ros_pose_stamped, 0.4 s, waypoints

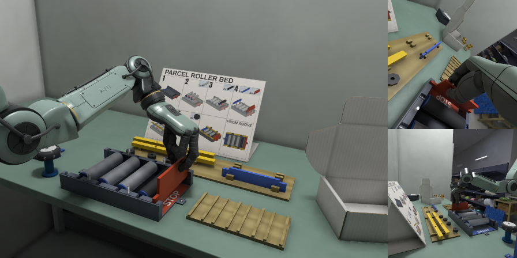R 634 -146 909, -13 -11 -99, 13 -99 9, 2, tips 19 44 148, 30 65 150, 7 65 150, -13 52 67. Camera 15 -529 1283, 81 46 -35, 51 -86 6
pose: {position: {x: 0.6338, y: -0.1459, z: 0.9088}, orientation: {x: 0.995, y: 0.062, z: -0.068, w: 0.049}}
gripper: {position: 0.0015}
thumb: {thumb_x: 0.0195, thumb_y: 0.0444, thumb_z: 0.1481}
index: {index_x: 0.0301, index_y: 0.0649, index_z: 0.1497}
middle: {middle_x: 0.0074, middle_y: 0.0651, middle_z: 0.1496}
ring: {ring_x: -0.0134, ring_y: 0.0518, ring_z: 0.0672}

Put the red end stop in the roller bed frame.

pose: {position: {x: 0.6342, y: -0.1460, z: 0.8993}, orientation: {x: 0.995, y: 0.062, z: -0.068, w: 0.049}}
gripper: {position: 0.0000}
thumb: {thumb_x: 0.0225, thumb_y: 0.0681, thumb_z: 0.1388}
index: {index_x: 0.0278, index_y: 0.0529, index_z: 0.1447}
middle: {middle_x: 0.0071, middle_y: 0.0537, middle_z: 0.1441}
ring: {ring_x: -0.0133, ring_y: 0.0519, ring_z: 0.0672}
